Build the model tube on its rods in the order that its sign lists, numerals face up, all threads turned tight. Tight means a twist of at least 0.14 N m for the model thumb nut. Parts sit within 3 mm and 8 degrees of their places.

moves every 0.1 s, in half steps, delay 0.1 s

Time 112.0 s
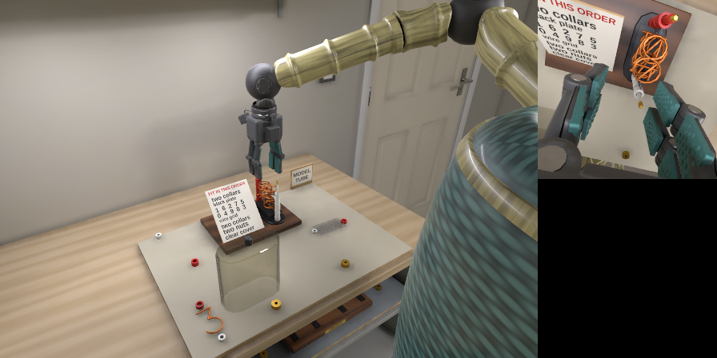C529 R493609459500600500584500554050e607516461

R477496384498498500500e461474480
R477496382e457476477
R477496384e453476475
R477496386e451478475
R477498384498498500500e448480473
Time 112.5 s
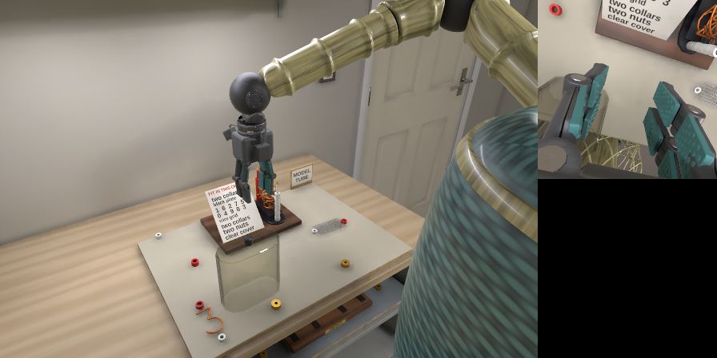C529 R487608427501600500583499555050e595508454

R477498384e444480468
R477498384500498500500e442480464
R477500384e438482462
R477502384e436484460
R477508386498498500500e432488458
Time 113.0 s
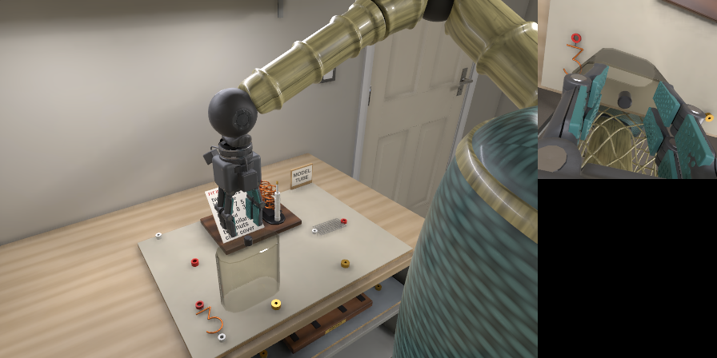C529 R481607396501600501583499556050e578503444

R477522388e428496458
R478538400e428506460
R485556423e436516468
R489578447498498502500e439530476
R494600468e443542484
